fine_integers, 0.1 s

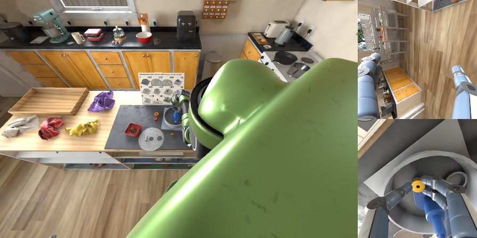R 491 -588 72, -2 1 -100, -100 -7 2, 15, tips 0 -17 145, 12 15 146, -12 15 147. L 408 407 267, 71 41 -57, -49 -28 -82, 126, tips 0 75 145, 12 -74 147, -12 -74 147. Base. Head -54 56. Camera 75 -59 922, 33 -45 -83, -81 -59 0
49125,-58756,7238,22924,-21377,-273,1507,0,-1716,14489,1151,1489,14592,-1152,1512,14657,40823,40728,26663,-19382,11194,-5836,12610,0,7518,14543,1152,-7407,14654,-1152,-7407,14654,0,0,0,-9383,9738

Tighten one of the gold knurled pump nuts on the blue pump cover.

49313,-58783,7319,20195,-24068,-11,47,0,-840,14174,1152,1023,14389,-1152,879,14459,40797,40736,26669,-19390,11202,-5838,12610,0,7519,14542,1151,-7410,14652,-1152,-7410,14652,11,5,-1,-9373,9737
